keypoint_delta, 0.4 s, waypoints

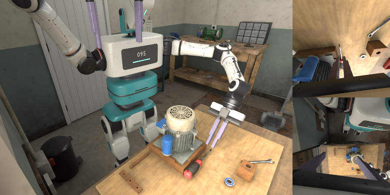R -84 93 532, 0 100 0, 82 0 57, 128. L 264 516 510, -42 84 -35, 70 5 -71, 13. Base. Camera 597, -1 49 87, 100 2 0

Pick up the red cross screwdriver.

R500500500 L500503500500499500500500500
